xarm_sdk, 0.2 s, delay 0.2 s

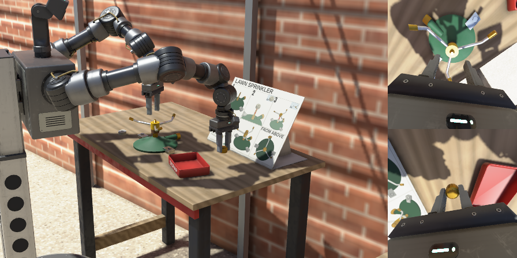R 628 -394 916, -1 0 -100, -97 -23 1, 29. L 472 -61 999, 0 0 -100, -76 -65 0, 57. Base. Camera -283 -2042 1619, 41 86 -32, 90 -43 0
right.set_servo_cartesian([628.0, -393.6, 916.0, 179.6, 0.0, -76.6])
right.set_gripper_position(226)
left.set_servo_cartesian([471.7, -61.3, 999.2, 179.9, 0.1, -49.1])
left.set_gripper_position(443)
base.move(0.0, 0.0, 0.0)

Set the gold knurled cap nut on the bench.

right.set_servo_cartesian([628.1, -392.7, 858.4, 180.1, -0.1, -76.5])
right.set_gripper_position(0)
left.set_servo_cartesian([471.4, -60.9, 999.6, 179.9, 0.1, -49.1])
base.move(-0.1, 0.0, 0.0)
